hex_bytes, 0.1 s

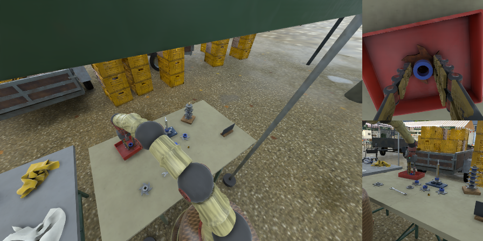R -395 823 543, -1 100 0, -81 0 -58, 42. Base. Camera 856, 0 71 70, 100 -1 0

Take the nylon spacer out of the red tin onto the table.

8008017D8800800800AE5800800800
